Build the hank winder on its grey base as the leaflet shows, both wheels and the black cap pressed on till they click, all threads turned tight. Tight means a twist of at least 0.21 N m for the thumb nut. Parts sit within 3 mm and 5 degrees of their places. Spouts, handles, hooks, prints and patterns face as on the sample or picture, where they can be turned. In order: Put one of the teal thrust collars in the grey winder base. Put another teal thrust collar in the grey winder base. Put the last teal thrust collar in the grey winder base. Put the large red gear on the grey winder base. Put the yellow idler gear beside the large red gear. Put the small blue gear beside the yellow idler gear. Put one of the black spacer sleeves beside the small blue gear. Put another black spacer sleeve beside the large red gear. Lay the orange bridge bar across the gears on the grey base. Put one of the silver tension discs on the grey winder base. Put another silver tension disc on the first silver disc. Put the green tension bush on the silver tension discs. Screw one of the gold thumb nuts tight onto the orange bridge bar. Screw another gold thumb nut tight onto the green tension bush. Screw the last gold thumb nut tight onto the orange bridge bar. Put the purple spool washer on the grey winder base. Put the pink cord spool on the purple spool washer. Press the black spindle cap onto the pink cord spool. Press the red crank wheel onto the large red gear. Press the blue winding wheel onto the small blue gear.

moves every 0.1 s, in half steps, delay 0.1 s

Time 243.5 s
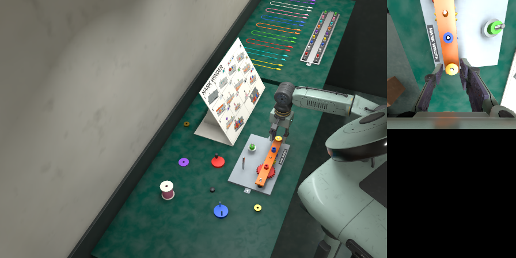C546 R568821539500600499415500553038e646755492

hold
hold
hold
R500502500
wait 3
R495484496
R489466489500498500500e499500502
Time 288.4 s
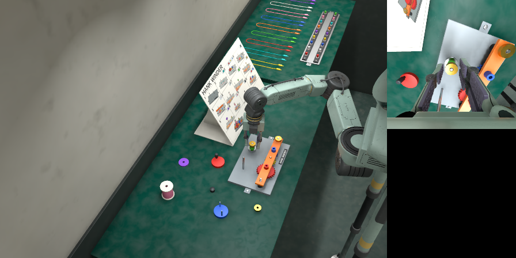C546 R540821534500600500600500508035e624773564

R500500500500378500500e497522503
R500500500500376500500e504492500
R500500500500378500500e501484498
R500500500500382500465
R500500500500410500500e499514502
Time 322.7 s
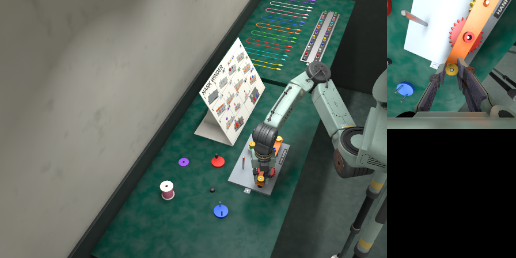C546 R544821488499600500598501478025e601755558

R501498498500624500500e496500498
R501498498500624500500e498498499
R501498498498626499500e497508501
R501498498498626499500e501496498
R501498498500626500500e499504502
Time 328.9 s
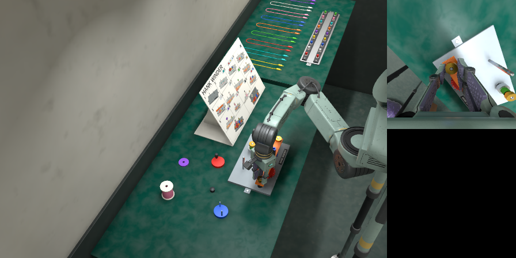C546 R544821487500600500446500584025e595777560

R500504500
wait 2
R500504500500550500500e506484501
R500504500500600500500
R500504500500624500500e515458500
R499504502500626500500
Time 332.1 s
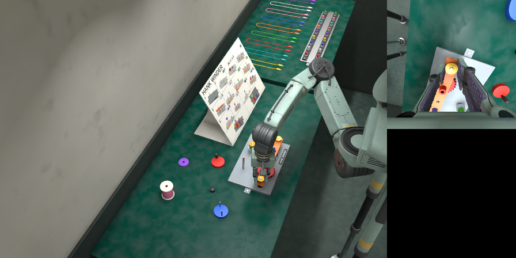C546 R544821488500600500401500511025e602751556

hold
R500502500500498500510
hold
hold
hold
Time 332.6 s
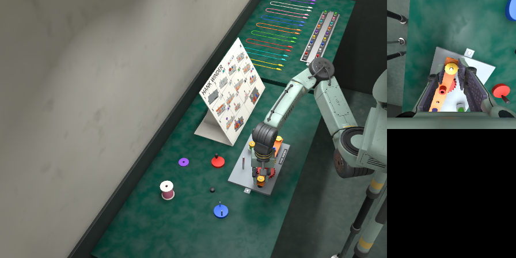C546 R544821488500600500401500511035e602751556

R500500500500492500500
R500500500500454500500
R500500500500410500500
R500502500500386500500
R500502500500384500500e486548512
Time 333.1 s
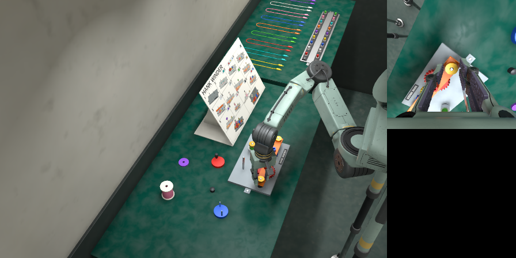C546 R544821488500600500409500459035e600759558

R500500500500384500500
R500500500500384500500
R500500500500382500500e489544506
R500500500500382500500
R500500500502384501500e487534501
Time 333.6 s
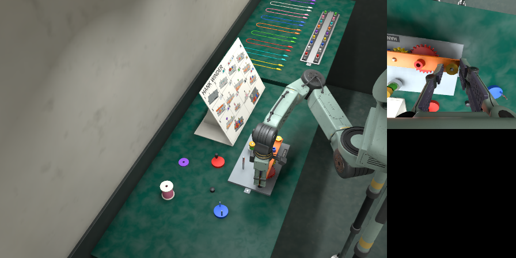C546 R544821488500600500490500400035e597770560

R500500500502384501500
R500500500500384500500e496506498
R498502499500382500500e499494497
R500500500500382500500e498504499
R501500498500382500500e502496501
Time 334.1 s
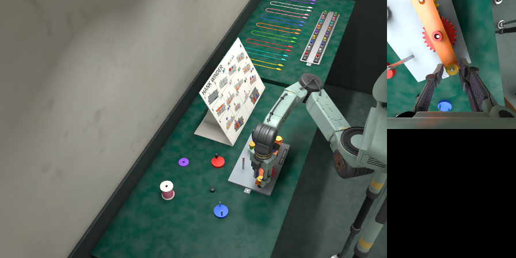C546 R544821488500600500581500442035e596774560

R500500500500382500500e500500500
R500500500502382501500e497506501
R500500500500382500500e502498501
R500500500500382500500e500502500
R500500500500384500500e500502500
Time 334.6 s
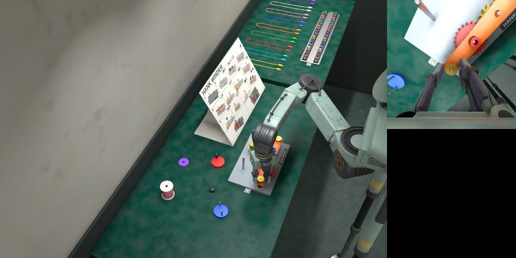C546 R544821488500600500591500542035e596774560

R500500500500384500500e500500500
R500500500500380500500e496506498
R500500500500382500500e502496501
R500500500500382500500e502496501
R500500500500388500465e497510501
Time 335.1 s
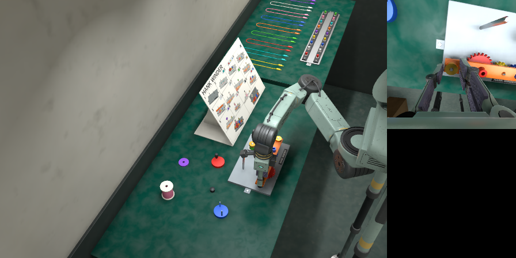C546 R544821488500600500510500600035e596774560

R500500500500412500500
R500500500500446500500
R500500500500474500500
hold
hold
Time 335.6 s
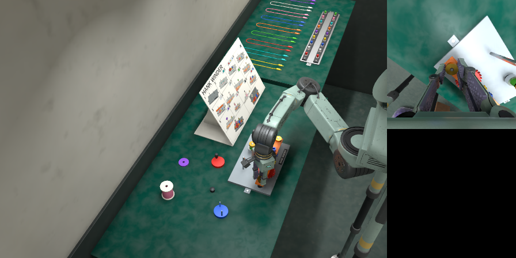C546 R544821487500600500464500593026e594778560

hold
R501500503500546500500e510482502
R501500503500590500500
R501500503500610500500e515460500
R501500503500616500500
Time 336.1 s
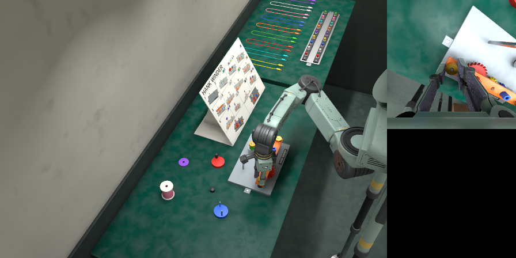C546 R544821487500600500512501599025e596773560

R501500503500614500500e514458497
R501500503501616498500
R501500503501616498500e513454495
R501500503500614500500
R501500503500616500500e514448488
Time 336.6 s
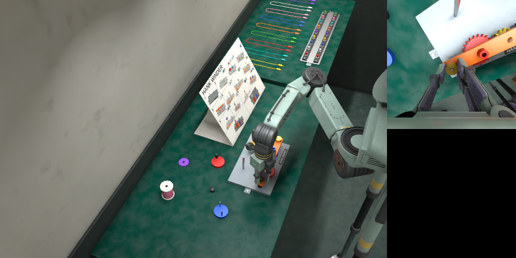C546 R544821487499600500590501543025e599763559

R502500501500614500500
R502500501500616500500
R502500501501614498500e503484497
R502500501500612500500
R502498501500612500500e499504502
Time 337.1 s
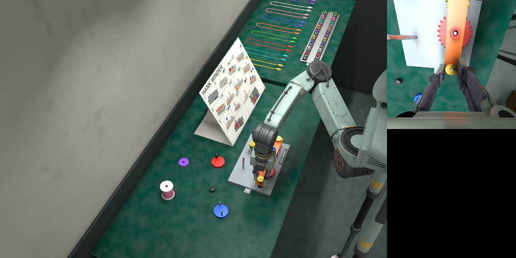C546 R544821488500600500585501447025e601755557

R502498501500614500500
R500498500500612500500e498502499
R500498500500610500500e500500500
R500498500500606500500
R500498500500586500500e499502502
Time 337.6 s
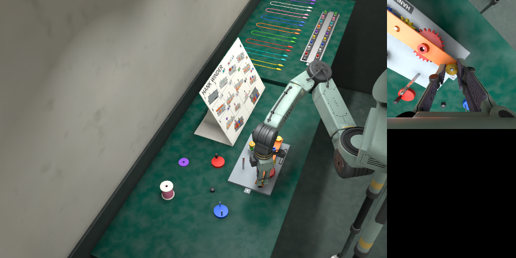C546 R544822488500600501502501400025e601754557

R500498500500564500500e498514506
R500498500500552500500
R500498500500550500500
R500498500500550500500e504492500
R500498500500548500500e497512503
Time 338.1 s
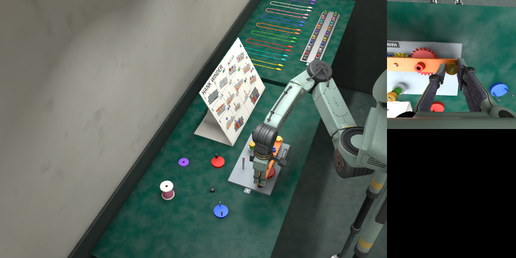C546 R544822488500600500453500412025e601754557

R500498500500550500500
R500498500500548500500
R500500500500492500500
hold
hold
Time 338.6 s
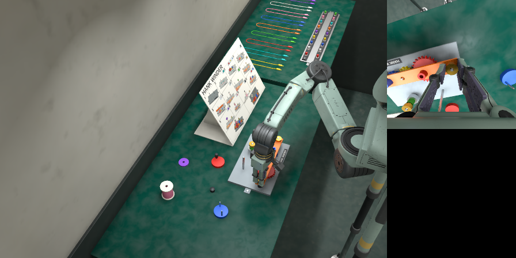C546 R544822487500600500441500420025e600757558

hold
hold
R500500500500506500500
R500500500500514500500
hold
R500500500500506500500
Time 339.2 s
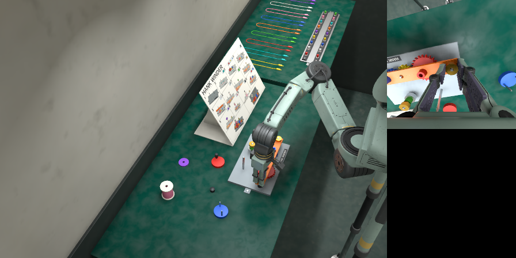C546 R544822487500600500437500422025e600756558

hold
hold
R500500500500512500500
R500500500500522500500e504484495
R500500500500518500500
hold
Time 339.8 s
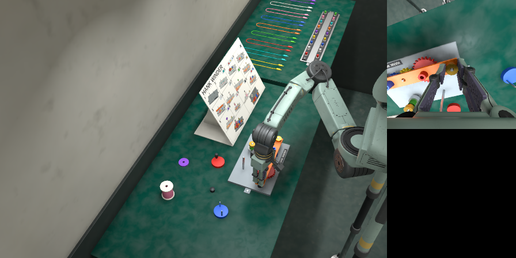C546 R544822487500600500430500429025e601754557

hold
R499500502500512500500
R499500502500522500500
R499500502502518501500
hold
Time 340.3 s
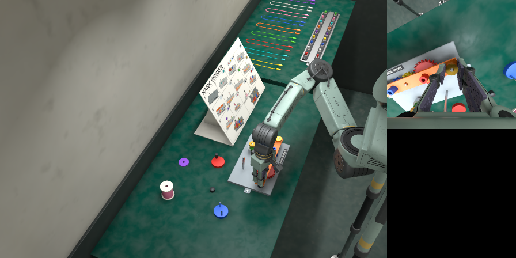C546 R544822487500600500423500436025e601753557

hold
R499500502500514500500e497512503
R499500502500524500500e493524506
R499500502500520500500
hold
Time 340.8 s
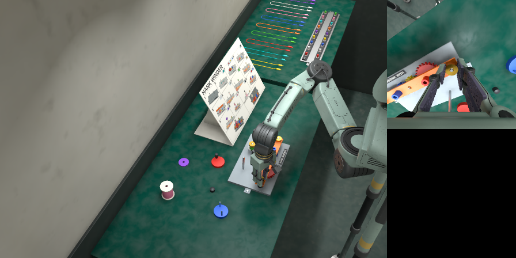C546 R544822487500600500417500444025e601756558

hold
R498500504502502501513
hold
hold
hold
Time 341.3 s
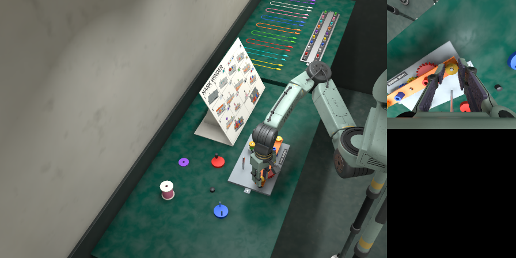C546 R544822488500600500416500446037e601756558

hold
hold
R500484500
R493468501500498500500
R465466507500488500500
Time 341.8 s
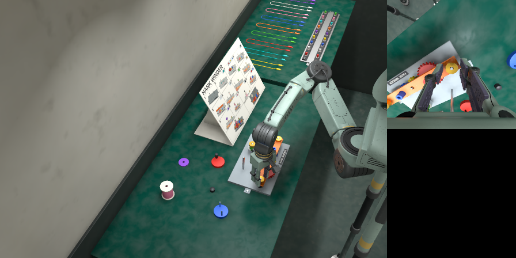C546 R543818488500600500416500445038e601755557

R433476509499478497524
R409486509501468498500
R400494510500462500500
R394500514499460502500
R396506519499460502500e436522477
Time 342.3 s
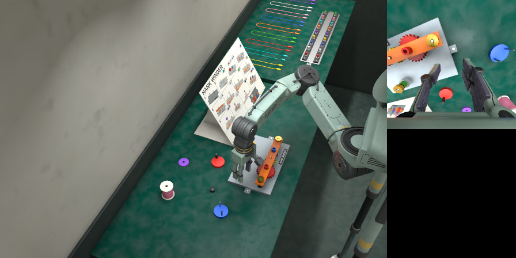C546 R521815491501600500435500424057e585759553

R398508526501460503500e441516475
R397508532501458503500e444518474
R403512539501460503500e451524477
R406512547501460503500e454522476
R407514556501458503500e456520475
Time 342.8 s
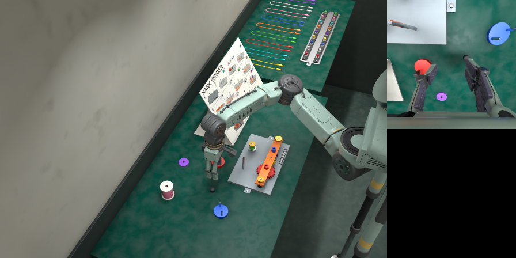C546 R495817499501600500466500406062e571765547

R411514562501458503500e462522477
R418516565501460503500e463520475
R420518570501460503500e463518474
R424522572501460503500e461520470
R428524567501460503500e462516466
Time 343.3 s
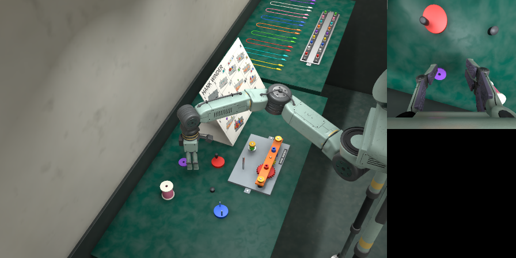C546 R474821516501600499502499400062e560770540

R449532548501470503500e470518474
R469534526503482503500
R489528511
R497518503
hold
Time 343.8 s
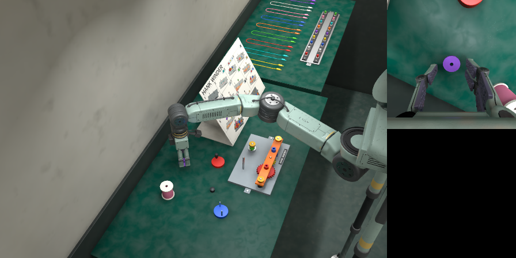C546 R467828523500600500517500401062e556774536

R500502500500500500500
hold
hold
R500514500
R500526500500500500489
R499528502
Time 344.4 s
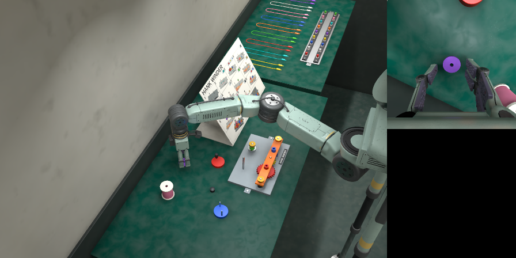C546 R467830523500600500517500401062e556775536

R500518500
R500508500
hold
hold
R500500500500500500460
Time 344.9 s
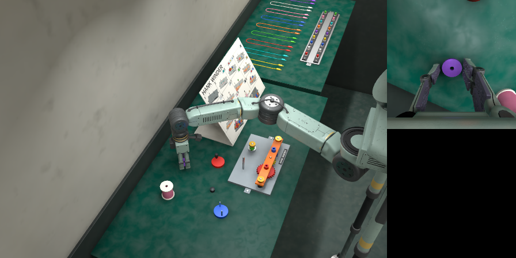C546 R467834523500600500517500401051e556777536

R500500500500500500460
R500500500500500500460
R500500500500500500460
R500500500500500500460
hold
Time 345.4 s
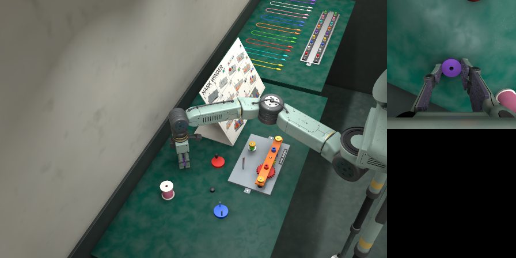C546 R467834523500600500517500401040e556777536

hold
hold
hold
hold
R503482499
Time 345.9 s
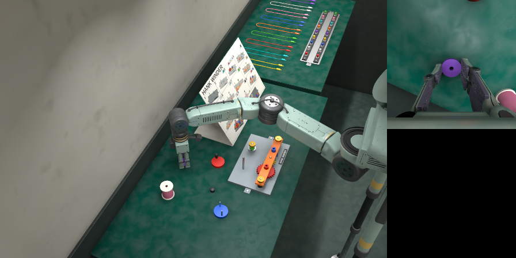C546 R467834523500600500517500401040e556777536

R508464497500498500500
R529450493500488500500
R555448489500476500500e545466537
R578448485500464500500
R593450481498458499500
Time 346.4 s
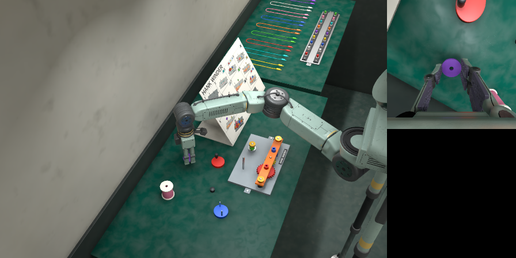C546 R477822521499600501532501405040e564770543

R598454479499456497500
R600460480499454497500e571482543
R603464479499454497500e570482539
R603466479499456497500e570486534
R603468477499454497500e570490530
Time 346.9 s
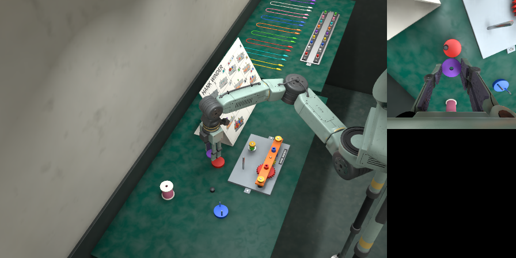C546 R502812515499600501566501425040e583766554

R605468477499454497500e576478526
R605472477499456497500e578468520
R601480478499458497500e575474517
R572502485499468497500
R541520491499480497500
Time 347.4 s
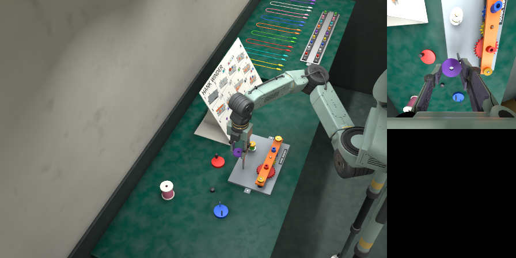C546 R527806510499600501589502454040e602761560

R514522497
R503516499
hold
hold
hold
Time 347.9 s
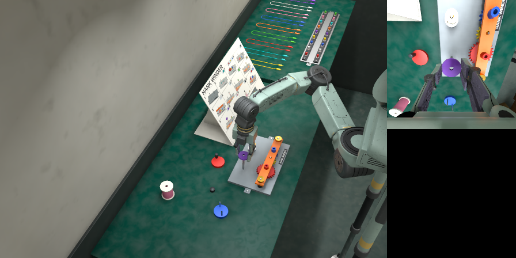C546 R529810510500600500590500457040e602764560

R500504500
R500506500500498500500
R500512500
R500516500
R500522500
R500528500
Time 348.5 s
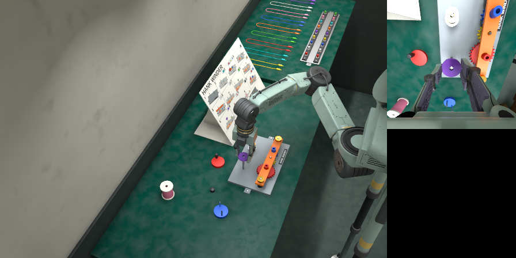C546 R529813510500600500591500458040e602766561

R501540498e503512503
R502548501
R500548500
R500548500
R500542500
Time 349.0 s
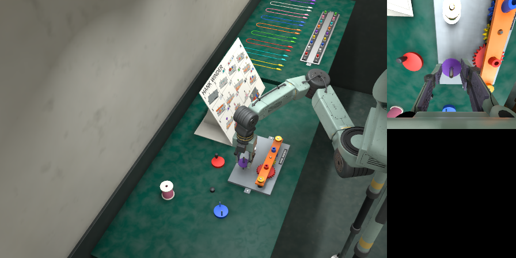C546 R529824510500600500591500458040e603771562

R500534500
R500522500
R500514500
hold
hold
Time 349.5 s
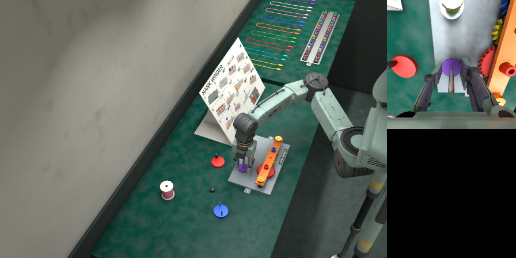C546 R529831510500600500591500458040e603774562

hold
R500500500500500500515
hold
hold
hold
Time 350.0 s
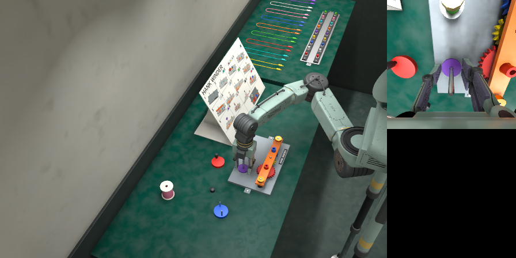C546 R529831510500600500591500458053e603774562

hold
hold
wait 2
R494484498
R486468492
R463464474e456472486
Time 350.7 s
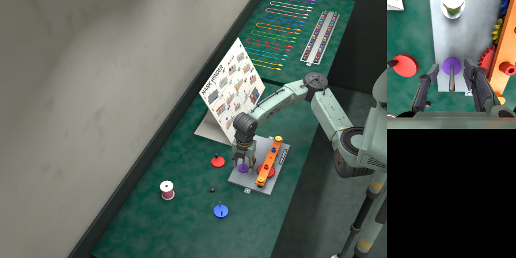C546 R528827509500600500591500458055e601773562

R442470453500500500515
R424474439
R413474433
R406474434e397480445
R404474439e406478440
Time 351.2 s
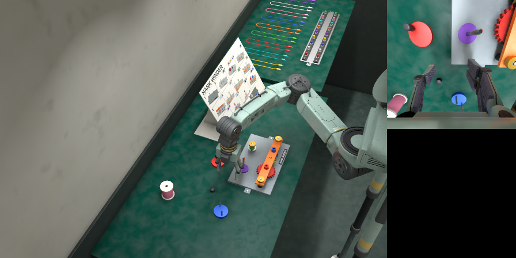C546 R508820494500600500591500458070e577767552

R400476449e410484436
R395476455e417492434
R390478466e423492430
R388480476e427496426
R386480486e429494417
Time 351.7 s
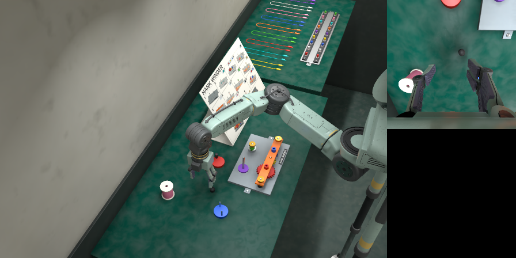C546 R481814484501600500591499458070e555764533

R387482495e435498413
R387486500e440502407
R393492502e438506395
R419506502e454510413
R452522501e476512449
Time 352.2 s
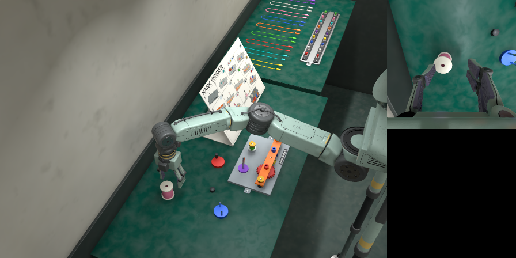C546 R454811482501600499591499458070e539765508

R477524503
R492518503
hold
R499504502
hold
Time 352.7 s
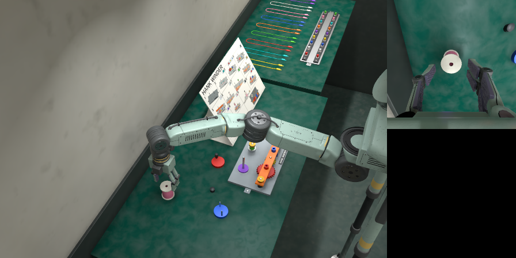C546 R451815483500600500591500458070e538767506

hold
R500510500
R500522500
R499536502
R499542502500500500489
R499534502
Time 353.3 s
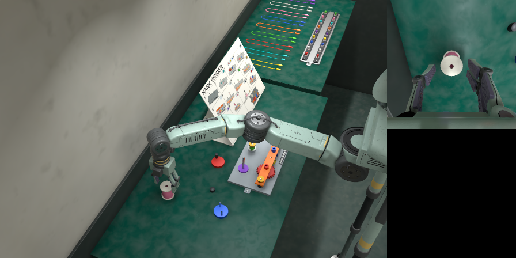C546 R451822483500600500591500458070e538771507

R500518500
R500504500
hold
R500500500500500500460
R500500500500500500460
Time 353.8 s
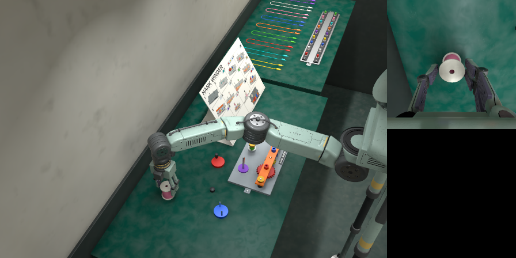C546 R451824483500600500591500458058e538772508

R500500500500500500460
R500500500500500500460
R500500500500500500490
R500500500500500500490
R500500500500500500490
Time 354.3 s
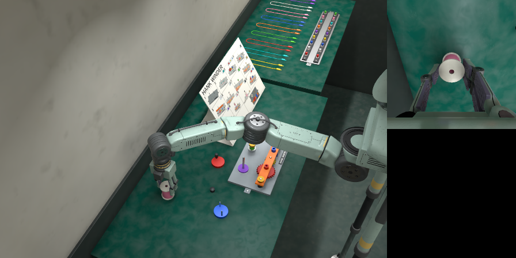C546 R451824483499600500591501458049e538772508

hold
hold
hold
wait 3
R506484502
R515468506
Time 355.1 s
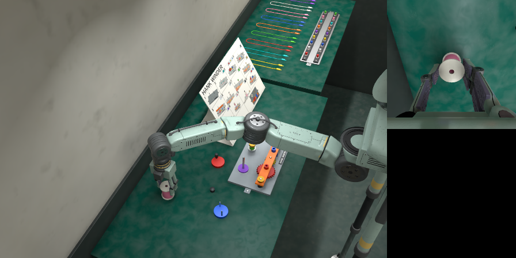C546 R452823483500600500591500458049e538772508

R539458515e525470548
R566460524
R589462531
R601462534
R604462536e575478589
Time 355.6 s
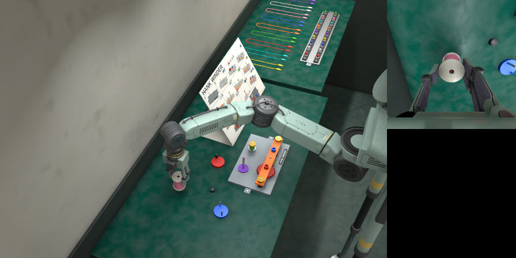C546 R469813489498600501591502458049e551765528

R604462536e577476579
R605464538e579476571
R605466538e583482566
R606468537e582482557
R606468537e585484551
